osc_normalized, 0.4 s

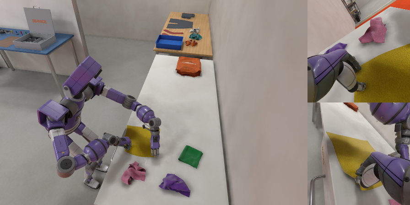R 450 -32 815, 2 3 -100, 58 81 4, 0, tips 14 44 122, 21 53 126, 4 52 125, -13 47 122. L 655 4 815, 1 -2 -100, -39 92 -2, 40, tips 15 -20 124, 21 -74 126, 4 -74 125, -12 -75 122. Base. Camera 897 -719 1956, -24 71 -66, 94 34 2

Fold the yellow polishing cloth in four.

[0.000, 0.000, 0.000, 0.000, 0.000, 0.000, 1.00, 0.000, 0.000, 0.000, 0.000, 0.000, 0.000, 0.000, 0.000, 0.000, 0.000, 0.000, 0.000, 0.000, 0.001, -0.014, 0.000, 0.000, 0.000, 0.37, -0.001, -0.031, -0.001, 0.000, 0.036, 0.005, 0.000, 0.026, 0.000, 0.000, 0.032, 0.000, 0.000, 0.000, 0.000]
